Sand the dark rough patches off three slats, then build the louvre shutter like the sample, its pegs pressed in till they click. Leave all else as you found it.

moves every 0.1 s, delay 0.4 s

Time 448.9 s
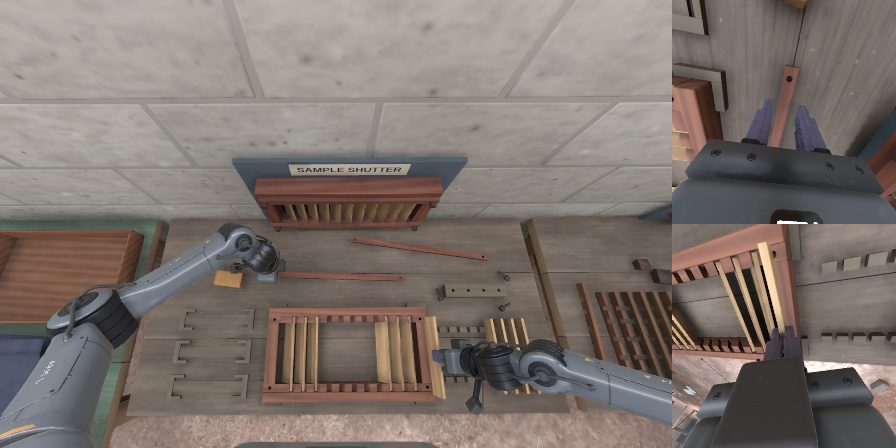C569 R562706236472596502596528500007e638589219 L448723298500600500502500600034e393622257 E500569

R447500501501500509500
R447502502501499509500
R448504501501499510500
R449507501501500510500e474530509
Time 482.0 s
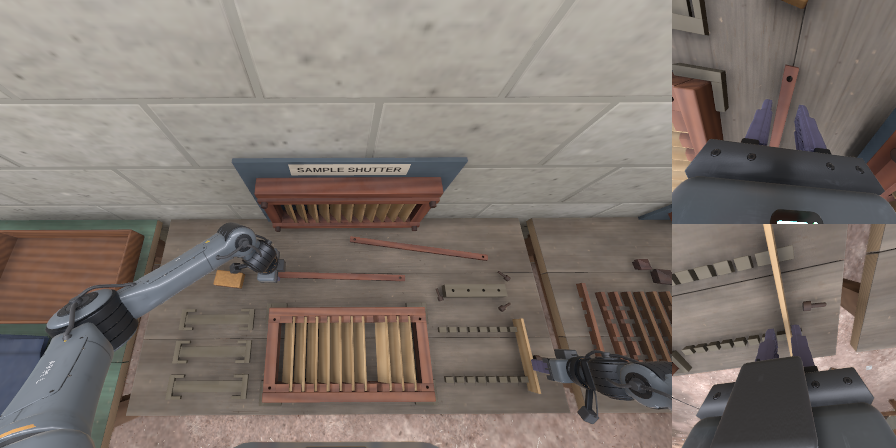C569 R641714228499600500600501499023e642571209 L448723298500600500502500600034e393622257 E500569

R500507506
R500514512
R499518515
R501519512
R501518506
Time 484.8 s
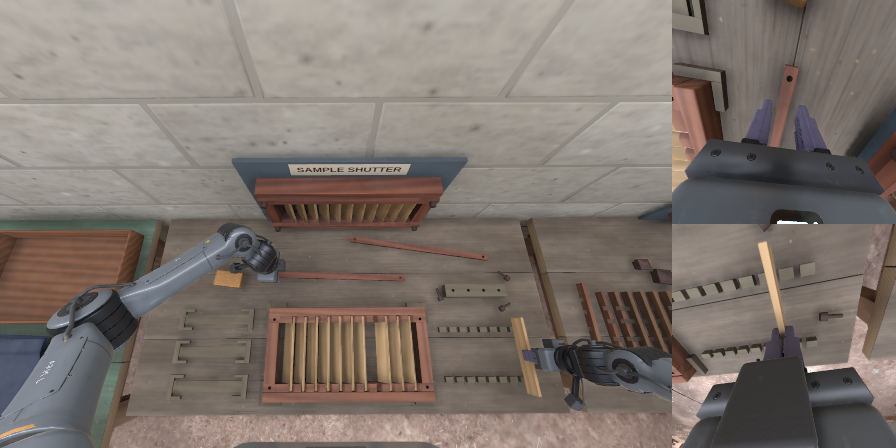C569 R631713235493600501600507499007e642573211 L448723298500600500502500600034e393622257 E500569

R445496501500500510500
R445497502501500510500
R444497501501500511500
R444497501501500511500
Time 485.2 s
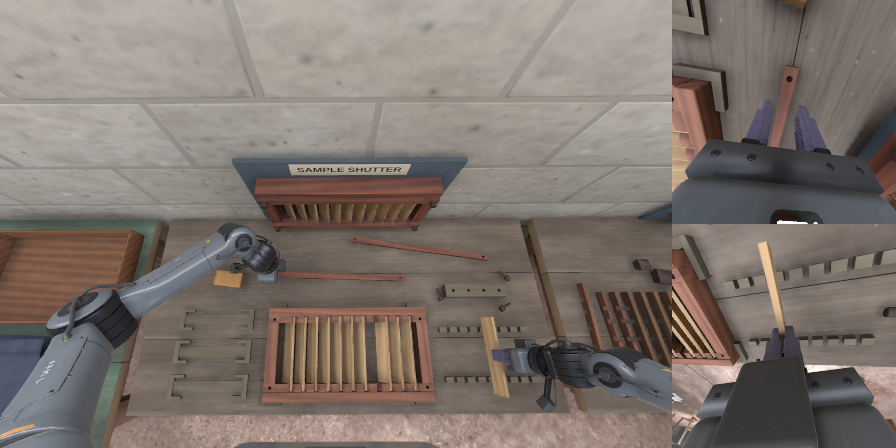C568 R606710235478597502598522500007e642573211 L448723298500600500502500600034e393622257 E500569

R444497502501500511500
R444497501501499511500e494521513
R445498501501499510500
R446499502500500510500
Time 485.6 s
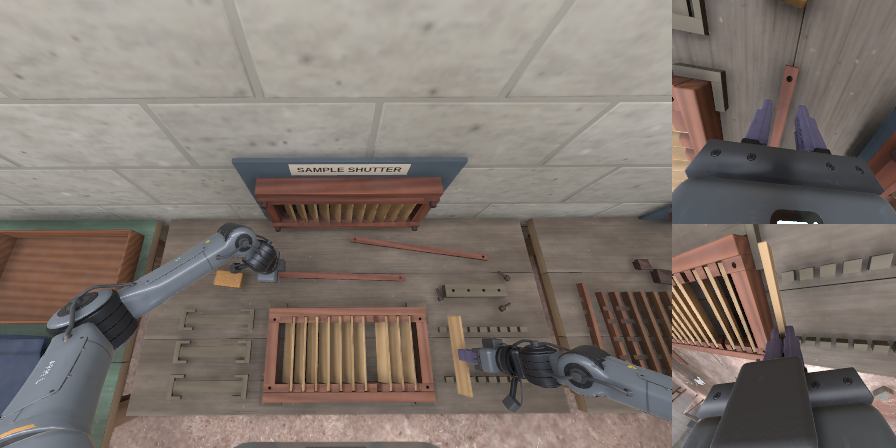C569 R581709236463593503593537500007e641578213 L448723298500600500502500600034e393622257 E500569

R445502501500500510500
R447504501501500510500
R452507501501500509500
R470512500500500506500
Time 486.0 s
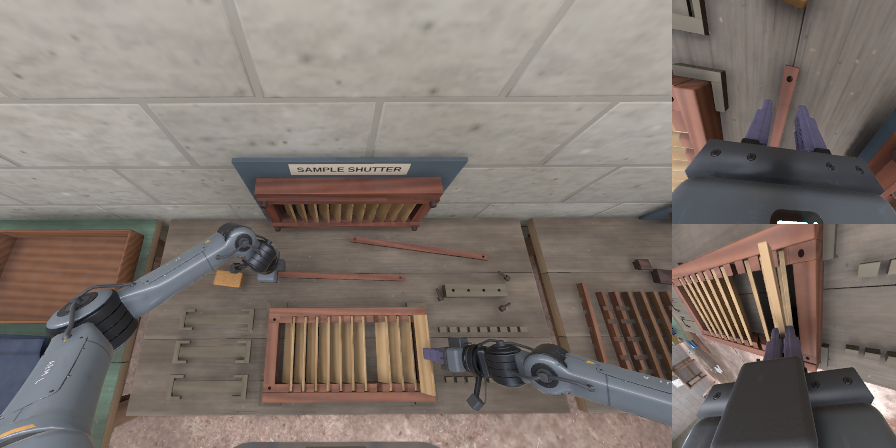C569 R559708237450587504587550502007e638588218 L448722298500600500502500600034e393622257 E500569

R488516500500500503500
R498512497
R500505495
R500504497498500500500
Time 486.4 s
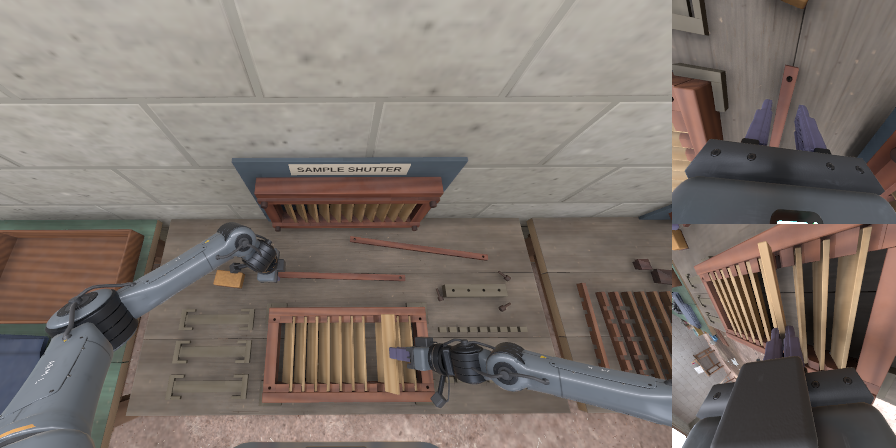C569 R534710238437577505577563502007e632602223 L448722298500600500502500600034e393622257 E500569

R500507500496500500500
R495510501
R491513502498500499500
R488515501
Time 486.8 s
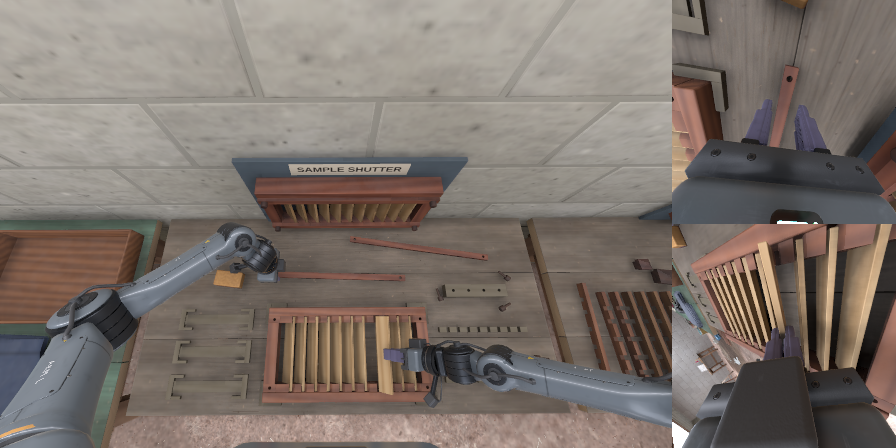C569 R532715237436576505577564502007e629607224 L448722298500600500502500600034e393622257 E500569

R488514501
R489514500
R490512500
R494507500e493506505
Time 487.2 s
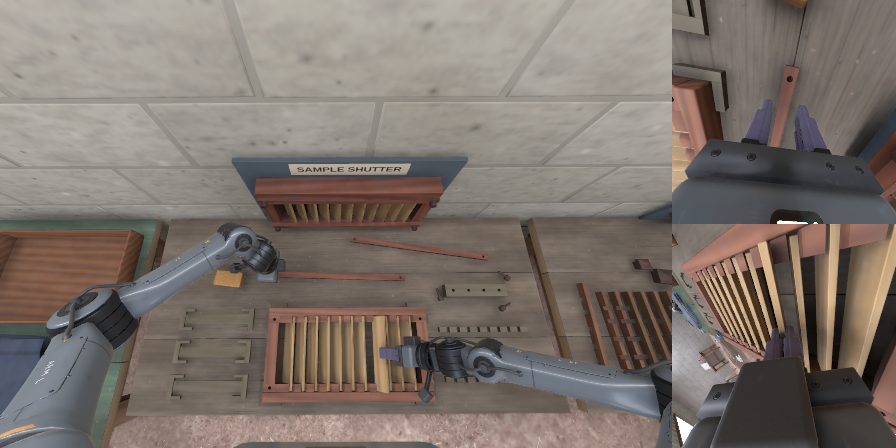C569 R529720237436577501577564499007e626611226 L448722298500600500502500600034e393622257 E500569

hold
hold
hold
R500500500500500500510
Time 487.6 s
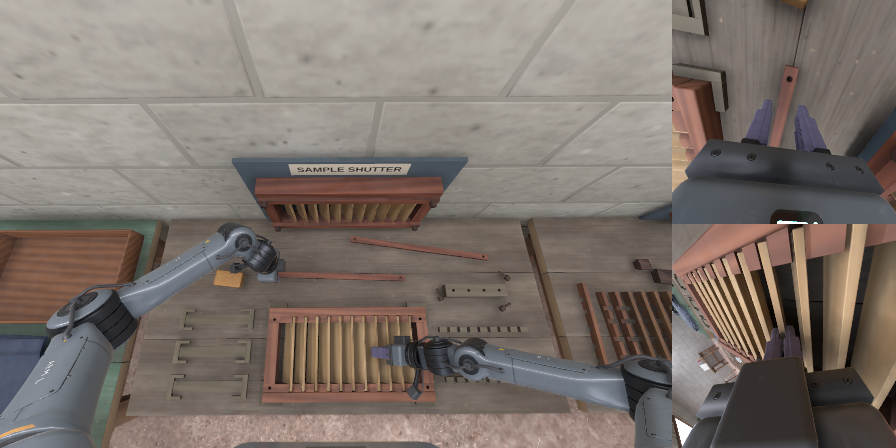C569 R524725237436577501577564499007e621617227 L448722298500600500502500600034e393622257 E500569

R500500500500500500507
hold
hold
R501499500 L501501500
R508491501500499500500 L504506500500501500500
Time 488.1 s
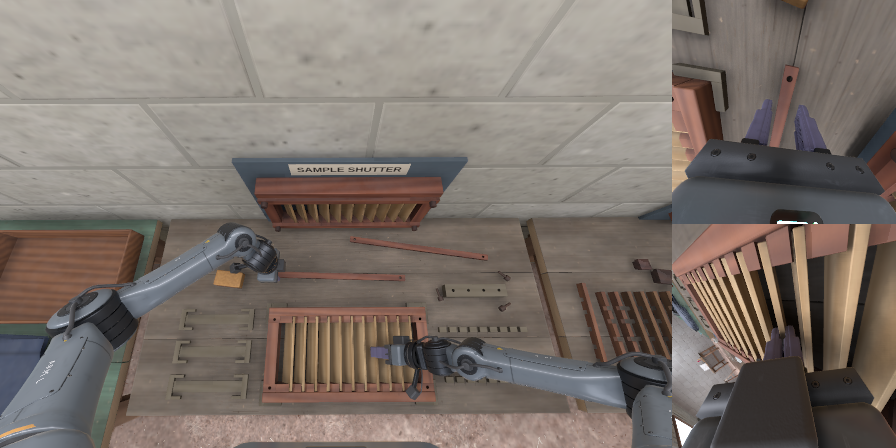C569 R524726238436577501577564499007e621617228 L448722298500600500502500600034e393622257 E500569

R517482503500498500511 L508512500
R526477511502494498500 L510516501
R531475520504489496520 L509518500500501500500
R532477527505486494500 L504516500
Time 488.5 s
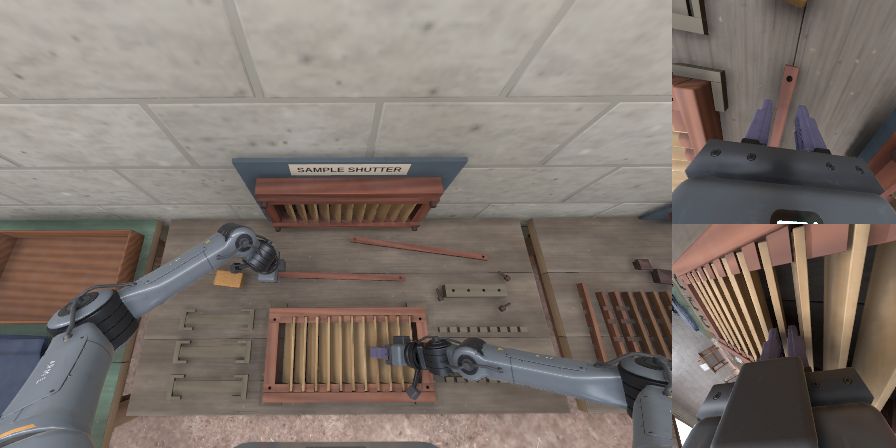C568 R525725237436577501577564499014e621617228 L448723298500600500503500600034e394622257 E500569

R533480530506485493500 L501511500501500500466
R534484530506484494500 L499506501
R534487529505484494500
R535491530505484493500
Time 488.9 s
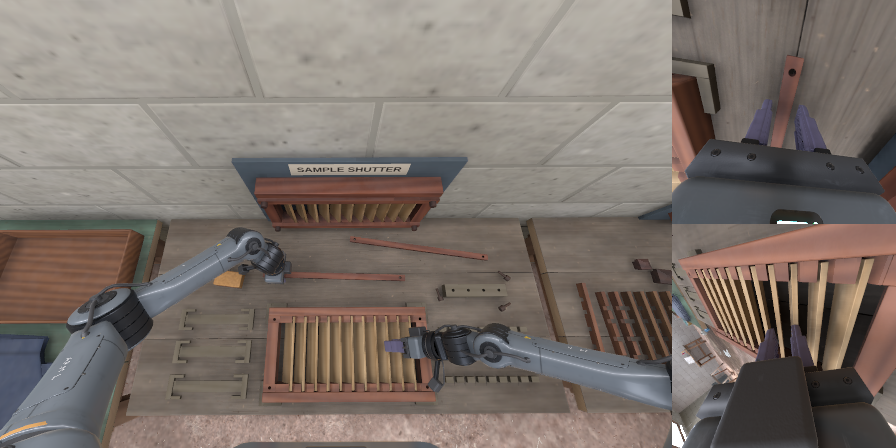C569 R537715244440580497579560511029e628606229 L452730298500600500504500600034e399625258 E500569

R534494530505484493500
R534498530506485493500e499490514
R534499531506485493500
R534499531505484493500
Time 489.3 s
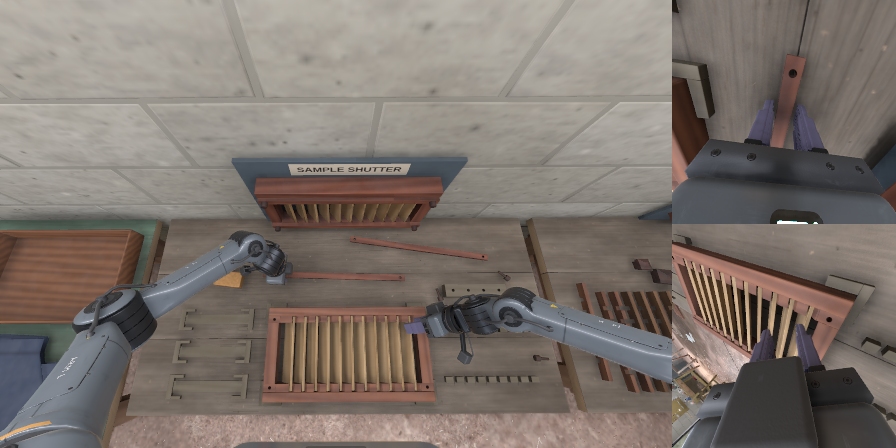C569 R553708257450586491579550536034e632597232 L452733298500600500504500600023e400626257 E500569

R534499530505484493500
R534500531506484494500
R535500531506484494500
R535500531506485493500
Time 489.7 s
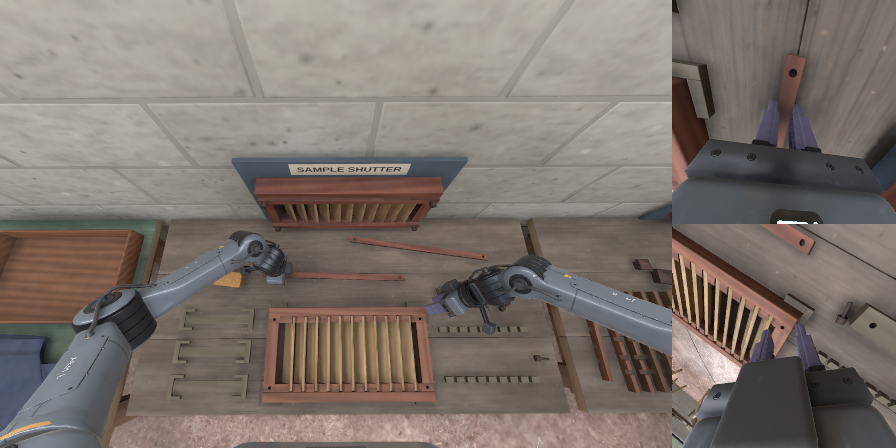C569 R568706270462592488572538558034e632592238 L452732298500600500504500600019e400626257 E500569

R534501531506485493500
R534504531506484493500
R534507531506484493500e490499517
R534510531506485493500e488502519
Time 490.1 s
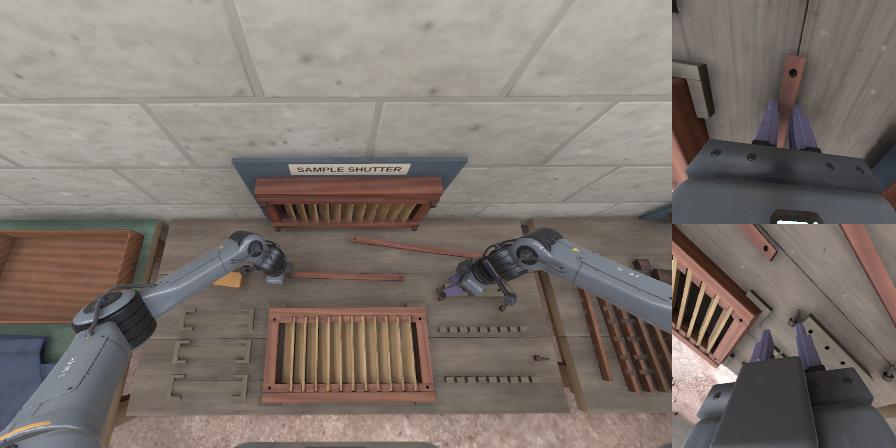C569 R584706284474596488558525577034e630590243 L452732298500600501504499600019e400626257 E500569

R535513532506485493500e487505517
R534516531506485493500e485508518
R531517529506486493500
R523514522504489495500
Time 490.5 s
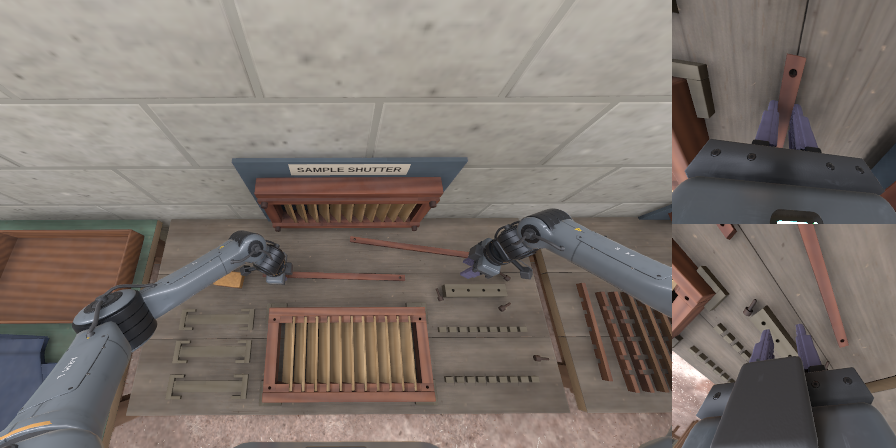C569 R599709297487599492540513591034e627590250 L452733298500600500504500600019e400626258 E500569

R516510514503493497500
R508506508502497498500
R502502502
hold
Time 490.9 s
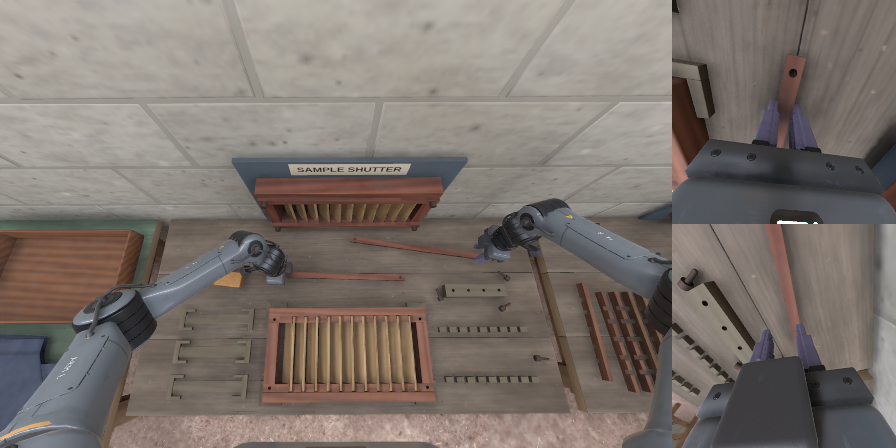C569 R614715310498600498520502598034e620593258 L452732298500600501504500600019e400626257 E500569

hold
L500489499
L500478498
L501471491
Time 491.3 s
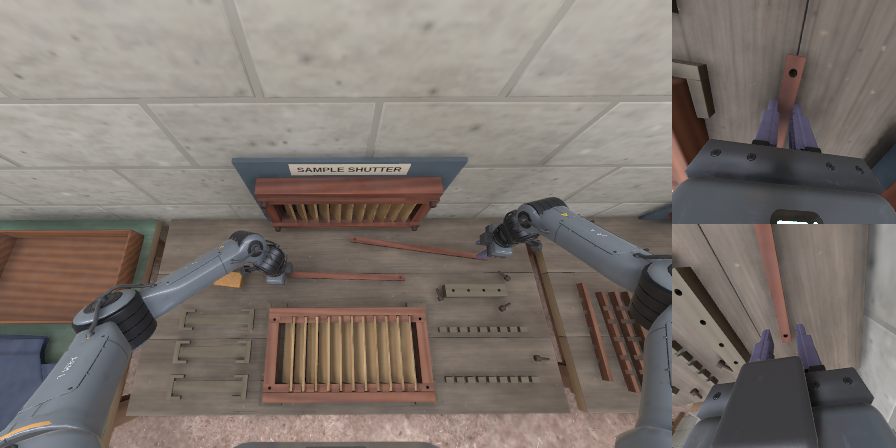C568 R617717313500600500515500599034e617595260 L452732298500600500504500600019e400626257 E500569

L503468480499500499500
L504472467
L505478459e484497488
L507484454e486499486
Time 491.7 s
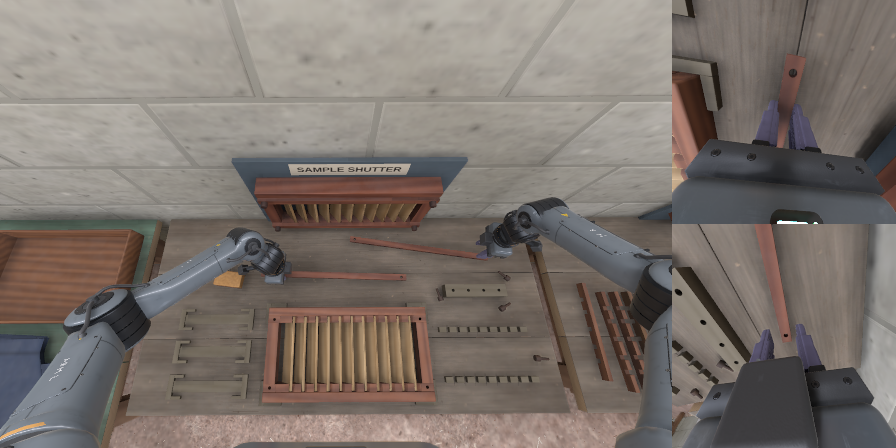C569 R617717313500600500515500599034e617595260 L452726298499600501504499600019e398625257 E500569

L507487454500499500500e489501485
L507491453
L507494452
L506495452
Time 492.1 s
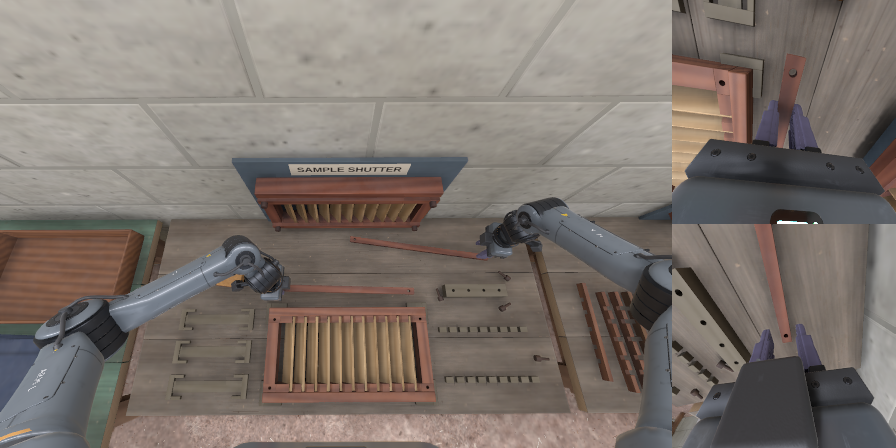C568 R617717313500600500515500599034e617595260 L454714282500600500504500600019e390623253 E500569

L506494452
L507495452499499500500
L507497453
L507501453
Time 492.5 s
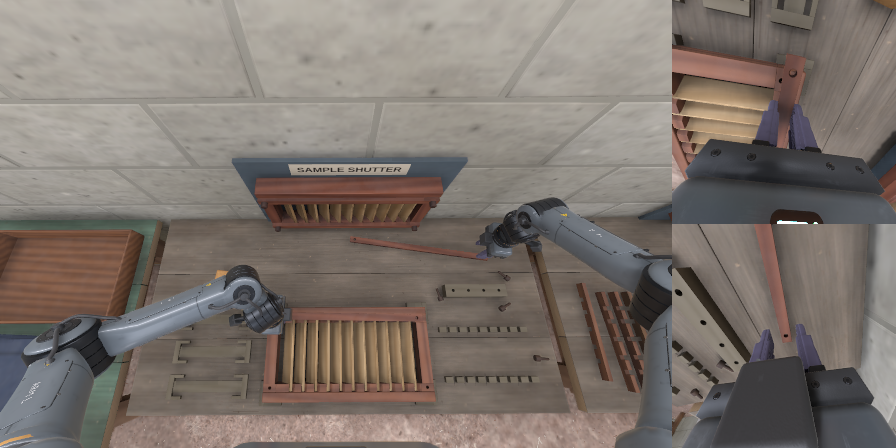C569 R617718313500600500515500599034e617595260 L456711261499600501503499600019e386624246 E500569

L506505453
L506509455500500499500
L506512461500499499500e493497492
L504514475
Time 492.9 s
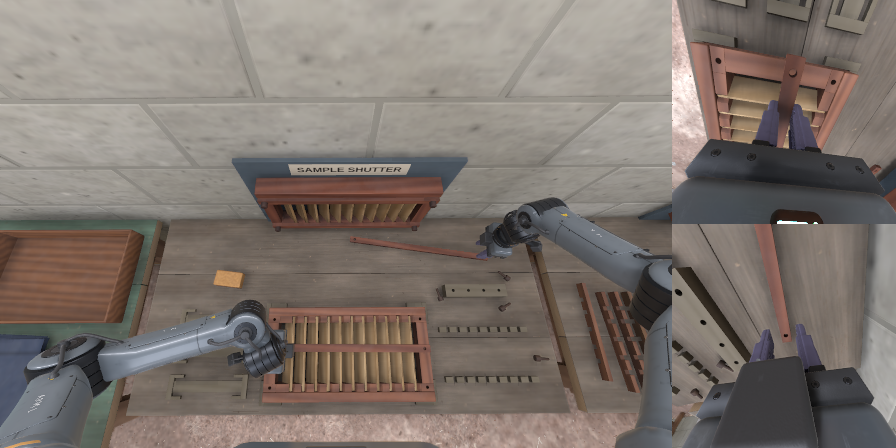C568 R617717313500600500515500599034e617595260 L459709240499600500502500600019e385628238 E500569

L502514490
L500509498
hold
hold
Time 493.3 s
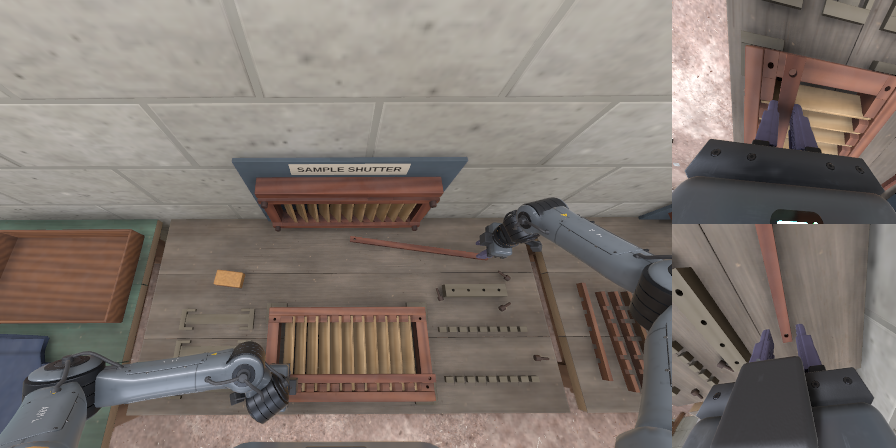C569 R617718313500600500515500599034e617595260 L461713222499600500501500600019e383629231 E500569

hold
hold
L501504495
L502508490500500500500
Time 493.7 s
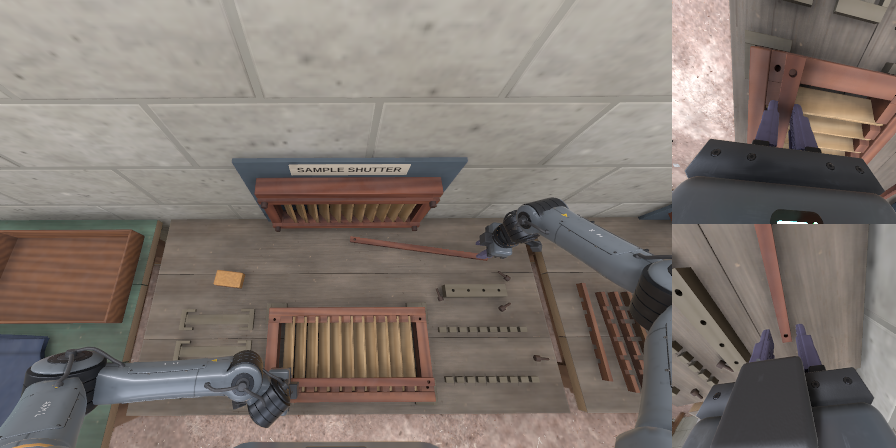C569 R617718313500600500515500599034e617595260 L461717220499600500501500600019e383628233 E500569

L502508491
L501507495
L501504496
L500501495500501500500
hold
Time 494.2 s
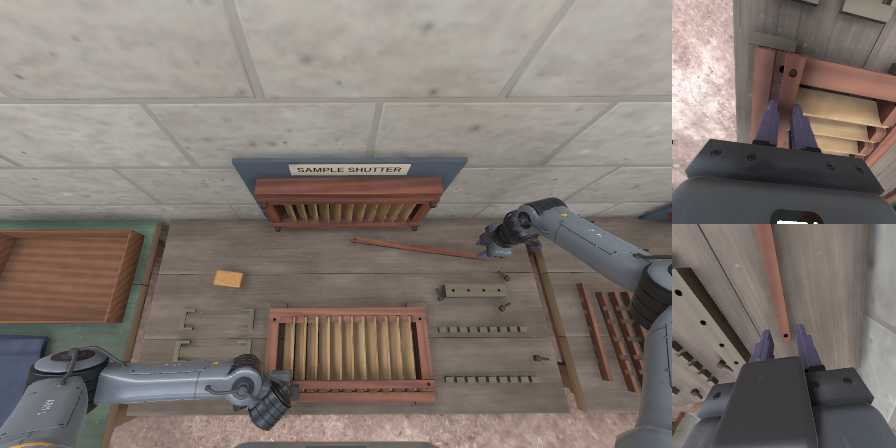C568 R617718313500600500515500599034e617595260 L461719217499600500501500600019e384629234 E500569

hold
L500500498499501501513
hold
hold
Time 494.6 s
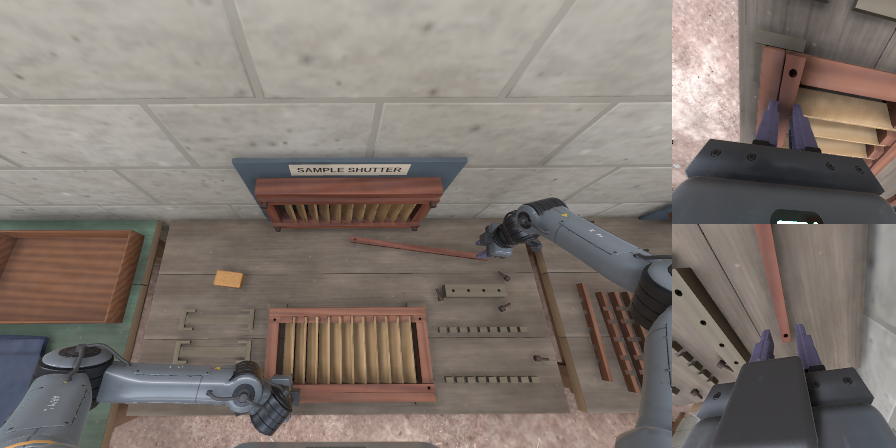C568 R617718313500600500515500599034e617595260 L461721215499600500501500600019e385629235 E500569

hold
R500501500 L499499500
R500506500 L499490501
R500511500 L496481503
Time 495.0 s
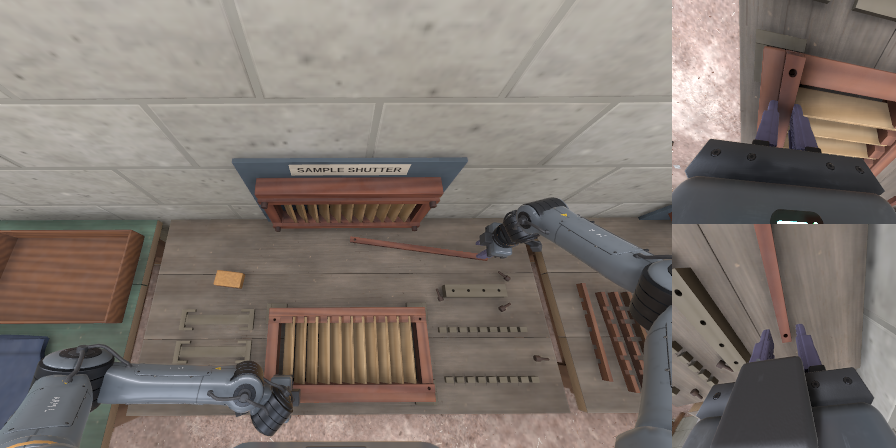C568 R617718313500600500515500599034e617595260 L462721215499600500501500600023e385629234 E500569

R499511499 L483479509
R499509500 L471481517e473477501
R500505501 L463484522
L460488524
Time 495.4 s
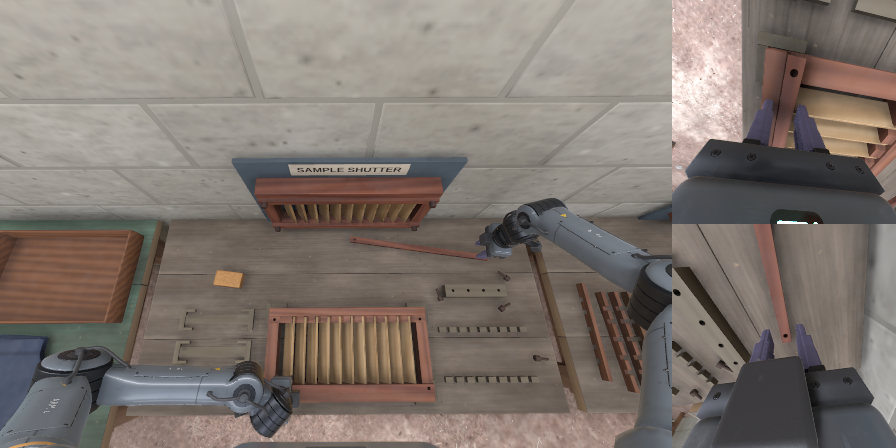C568 R617718313500600500515500599034e616596261 L461720215498600500502500600032e384629233 E500569

L459490523
L459490523
L460489524
L460489524
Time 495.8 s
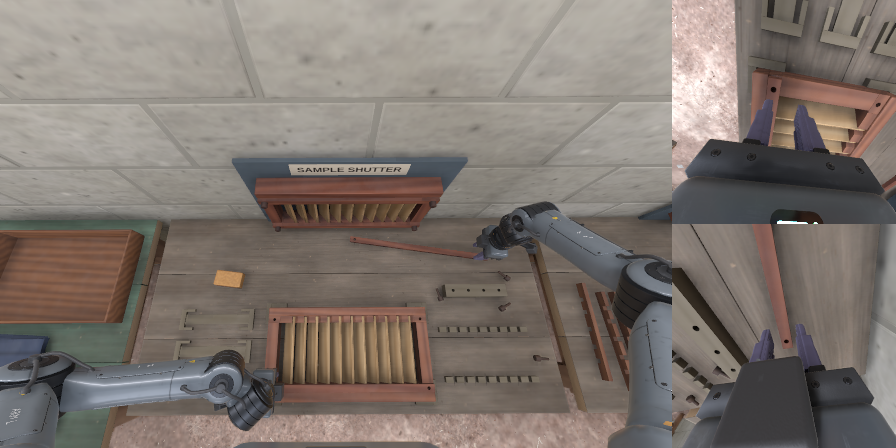C569 R617723313500600500515500599034e614599262 L450711222499600500502500600032e374620232 E500569

R500500500 L459489523
L459489523
L459490524
L459490524
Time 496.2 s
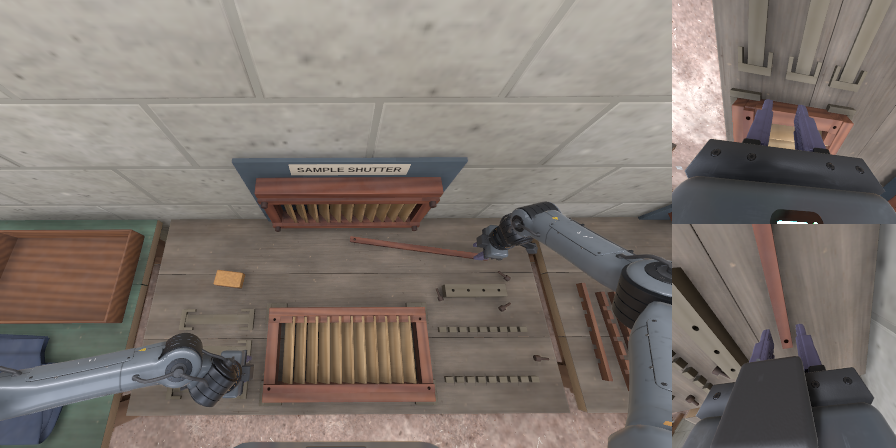C569 R617723313500600500515500599034e614599261 L434706231498600500502500600032e361603230 E500569

L460489523
L460489523
L461490523
L465491520
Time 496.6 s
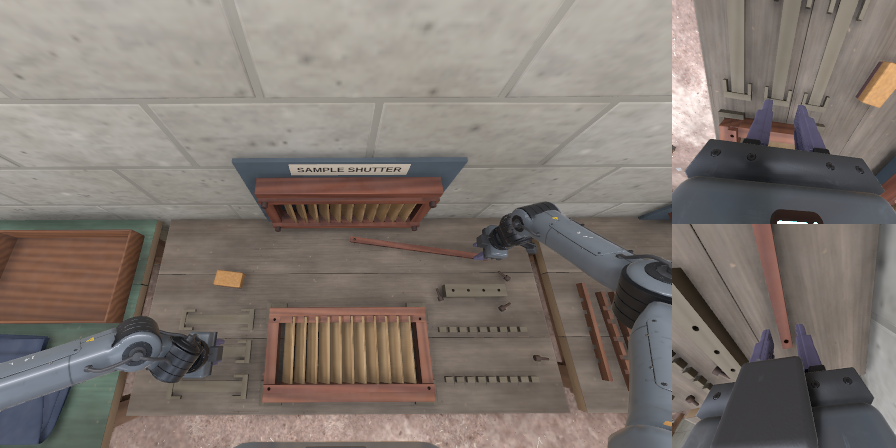C569 R617723313500600500515500599034e614599261 L414701243499600500502500600032e354588225 E500569

L473493516
L482496511
L491498505
hold
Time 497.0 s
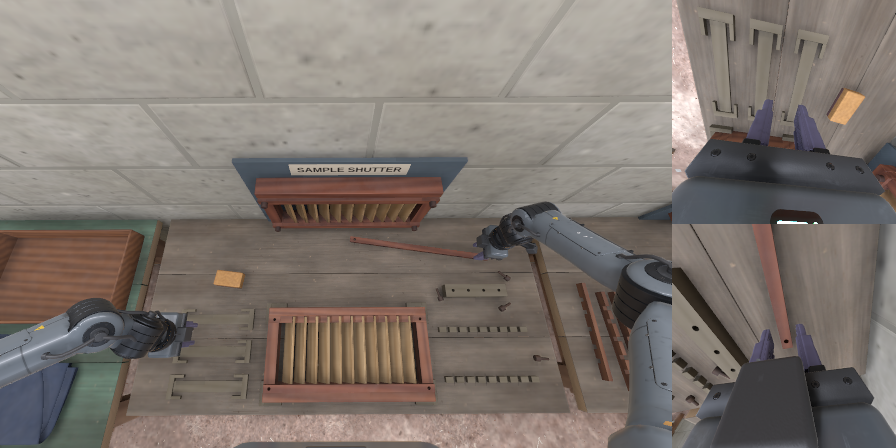C569 R617723313500600500515500599034e614599261 L398697252499600500502500600032e351577221 E500569

L500500500
hold
R499501500
R496507500
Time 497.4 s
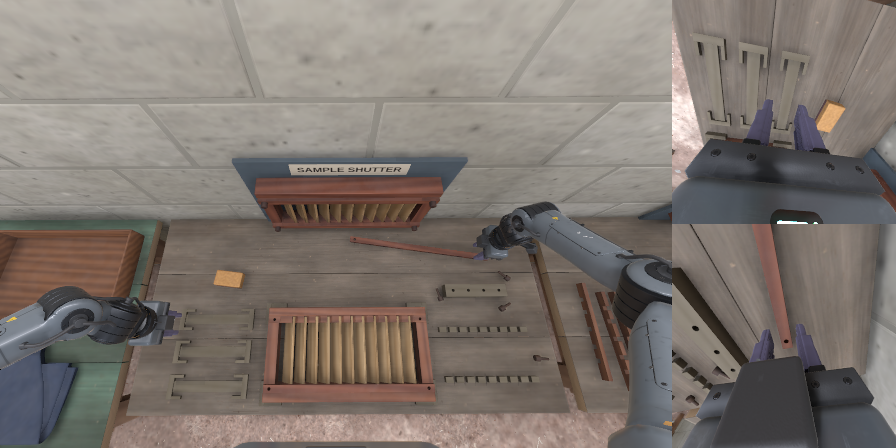C568 R617723313500600500515500599034e614599261 L388694259499600500502500600032e350574219 E500569

R492513500
R491516500
R492517500
R496515499
R499512500
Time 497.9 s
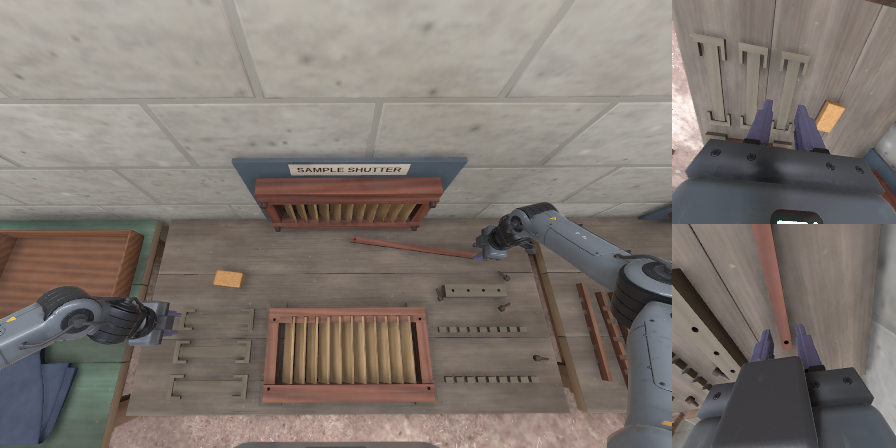C568 R616724313500600500515500599034e613600262 L388694259499600500502500600032e350574219 E500569

R500507500
hold
hold
R500499500500500500466
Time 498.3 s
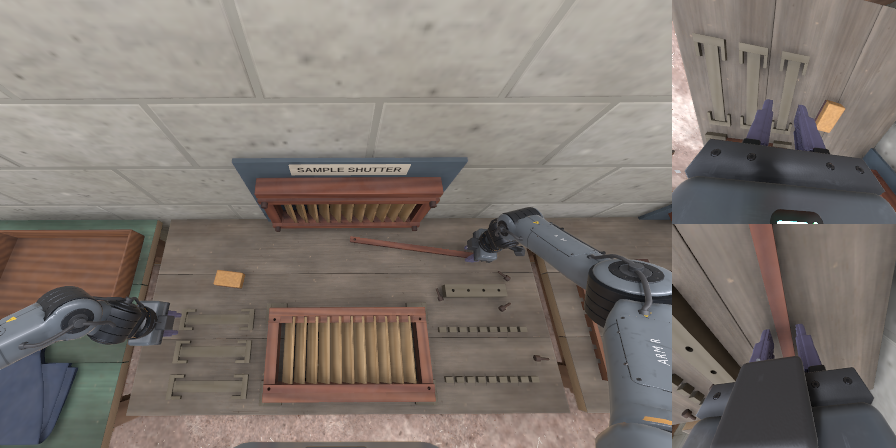C569 R613731313500600500515500599034e608605263 L387694259498600500502500600032e350574219 E500569

hold
R500500500
hold
hold
hold
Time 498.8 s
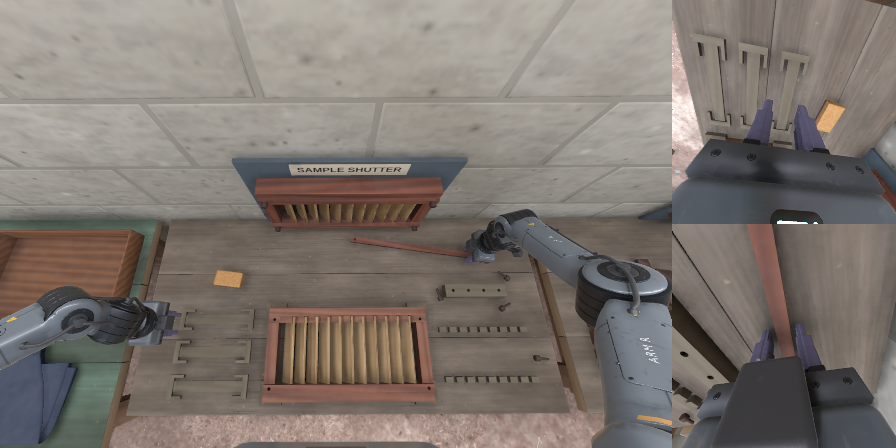C569 R613733313500600500515500599034e606607264 L388694259498600500502500600032e350574219 E500569

hold
hold
hold
hold
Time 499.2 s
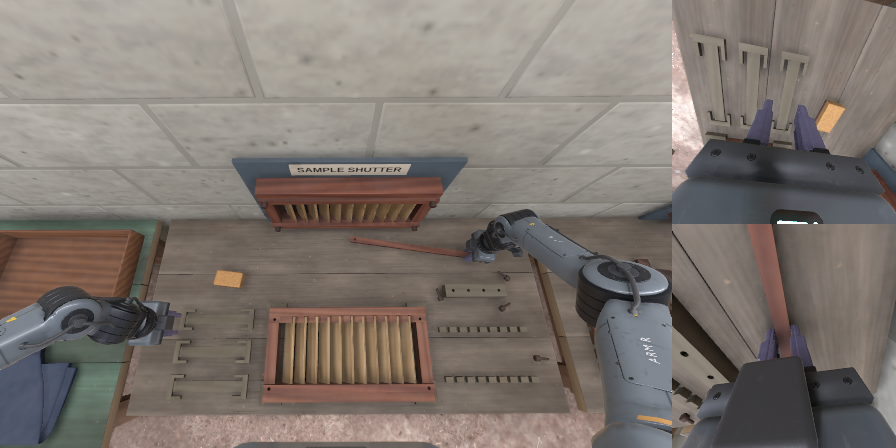C569 R613733313500600500515500599020e606607264 L388694259498600500502500600032e350574219 E500569

R500490500
R500480498
R502478490
R500482480
R492486471
R484488466500499501500
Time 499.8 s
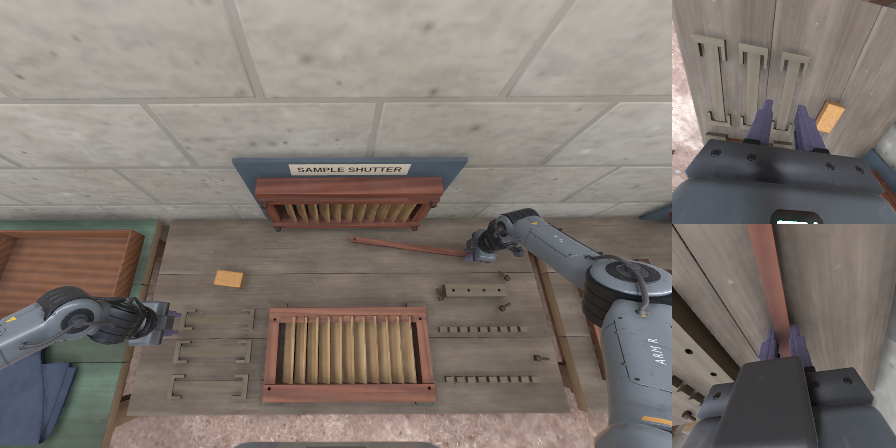C569 R613730313500600500515500599019e608605263 L387694259498600500502500600032e350574219 E500569

R474488467500498501500e519486484
R466487470500498501500
R461488471500497501500
R461490470499497501500
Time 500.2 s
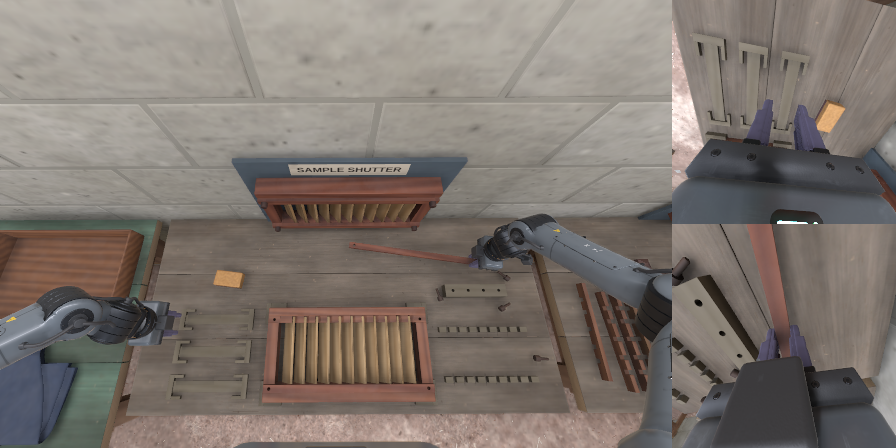C569 R611722303501600500515500599019e620597256 L388694259499600500502500600032e350574219 E500569

R462493470499497501500
R462494471500497501500
R461494470500498500500
R461494470500498500500
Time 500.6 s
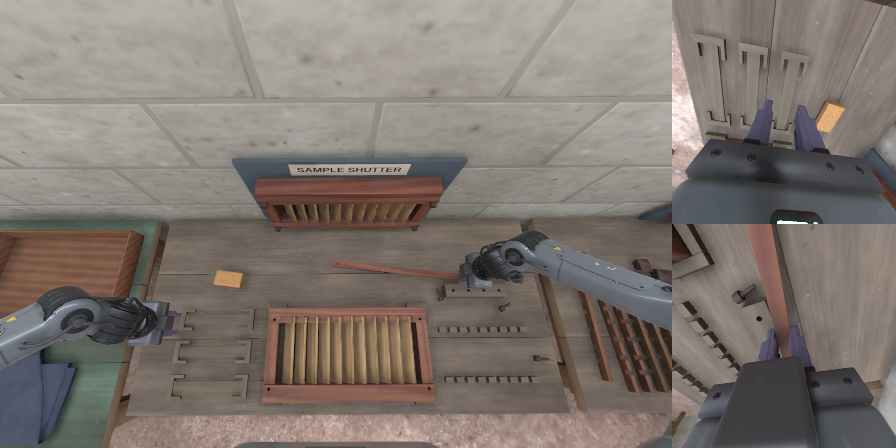C568 R596717289501600500511500599019e626592249 L388694259498600500502500600032e350574219 E500569

R461495470500497501500e494506506
R462496470499497501500
R462497471500497501500
R462500470500497501500
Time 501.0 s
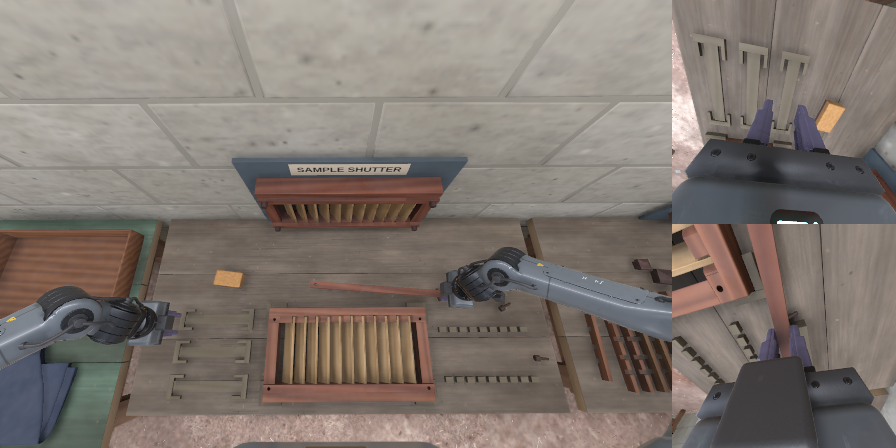C569 R578714276501600500508500600019e627594248 L388694259498600500502500600032e350574219 E500569

R464502471
R467505475499498501500
R478510483
R490513492500499501500
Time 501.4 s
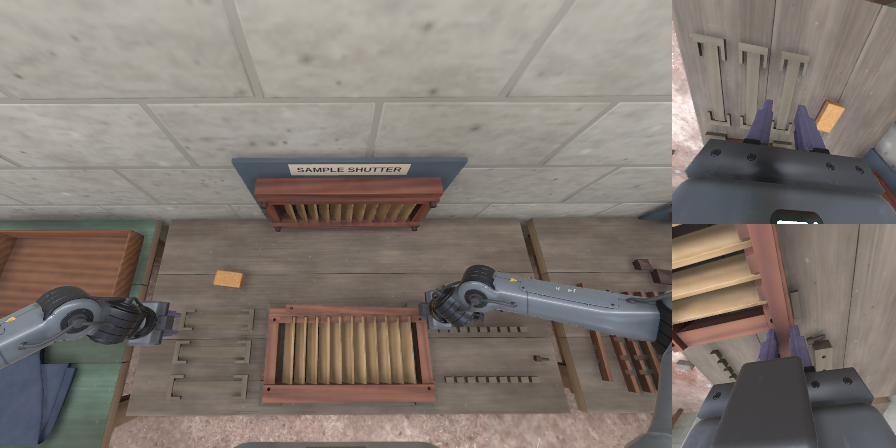C568 R561712263501600500504500600019e623598251 L388694259498600500502500600032e350573219 E500569

R497508498
R500502500
hold
hold
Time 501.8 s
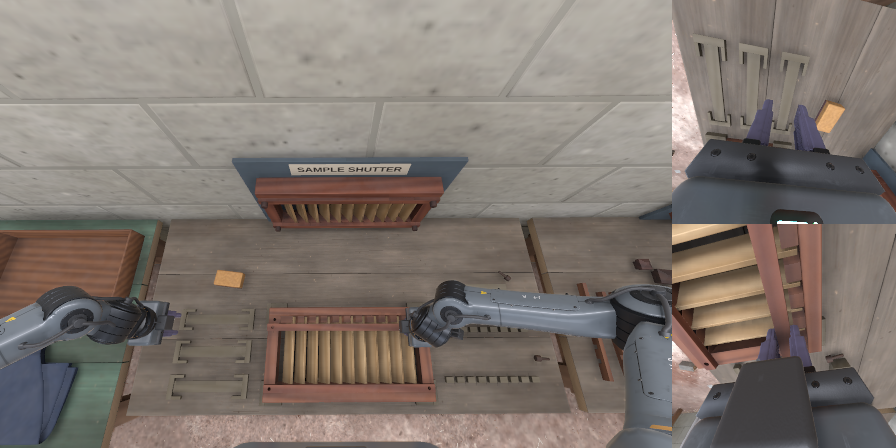C569 R549716254500600500501500600019e616606254 L387694259498600500502500600032e350573219 E500569

R500500500500500500500
hold
hold
hold
R500502506
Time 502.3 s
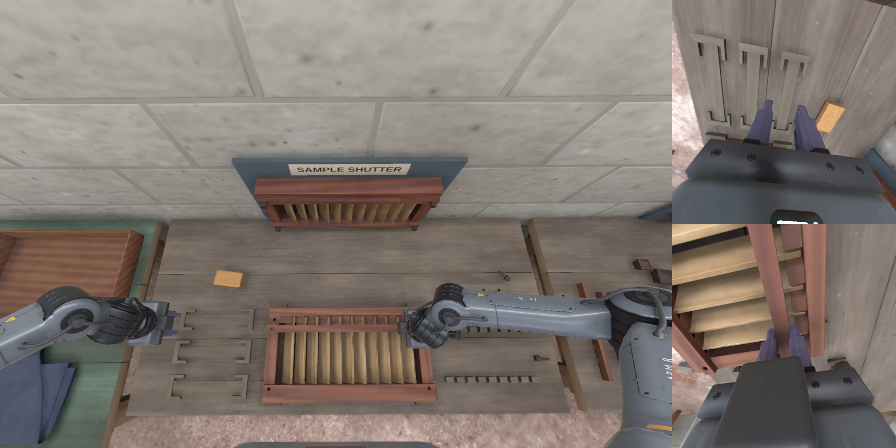C568 R549717254500600500501500600019e615607254 L388694259498600500502500600032e350573219 E500569

R499504512500500500500
R499506513e493500507
R500507510
R500506507
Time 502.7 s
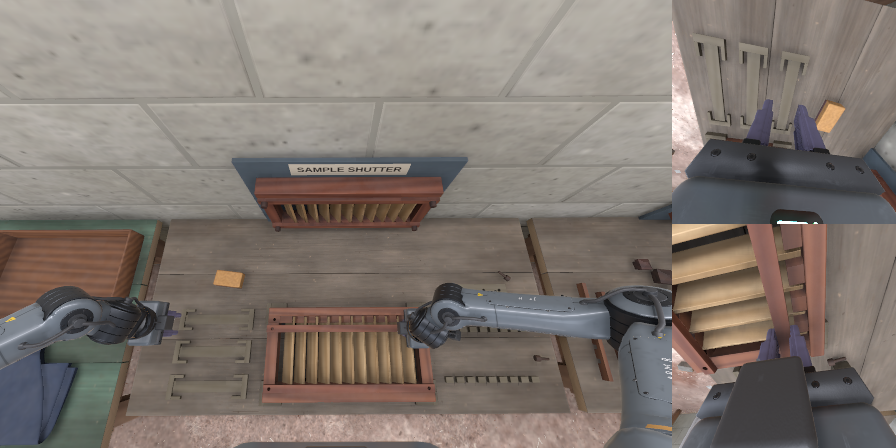C569 R549717254500600500501500600019e615608254 L388694259498600500502500600032e350573219 E500569

R500504505500500500500
R500503505
R500501505500502499500
R500501504
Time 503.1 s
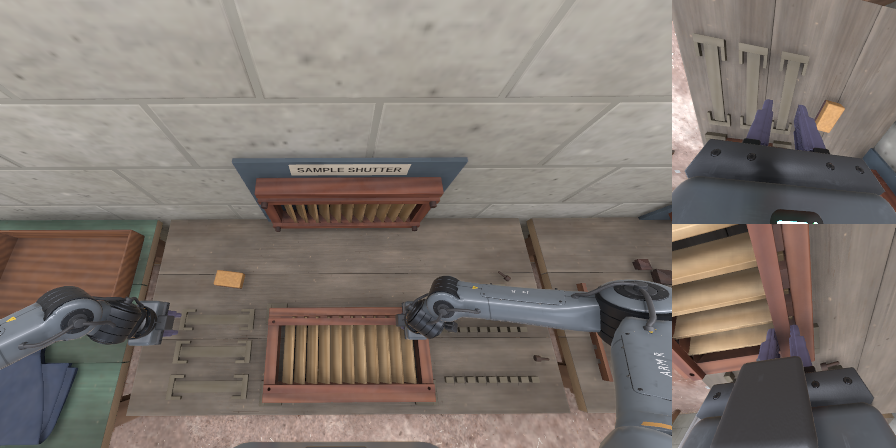C568 R549720259501600500501500600019e612608256 L388694259498600500502500600032e350574219 E500569

hold
hold
R501501502501500500513
hold
